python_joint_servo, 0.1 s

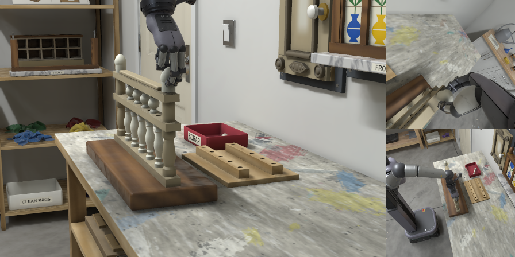R joints 151 27 -2 85 -46 -63 92, 507 -355 239, -2 31 -95, 6 -95 -31, 22, tips 13 21 105, 20 55 104, 6 56 105, -8 36 47. Torso joints 827. Base. Camera 162 -1399 364, 35 92 -20, 94 -35 0
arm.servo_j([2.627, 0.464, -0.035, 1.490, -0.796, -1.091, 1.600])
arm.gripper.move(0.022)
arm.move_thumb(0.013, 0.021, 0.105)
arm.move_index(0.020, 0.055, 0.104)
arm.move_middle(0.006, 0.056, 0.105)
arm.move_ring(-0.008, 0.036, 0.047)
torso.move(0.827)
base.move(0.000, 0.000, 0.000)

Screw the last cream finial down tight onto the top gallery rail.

arm.servo_j([2.521, 0.350, -0.104, 1.349, -0.547, -1.294, 2.122])
arm.gripper.move(0.006)
arm.move_thumb(0.014, 0.039, 0.099)
arm.move_index(0.019, 0.049, 0.103)
arm.move_middle(0.005, 0.046, 0.102)
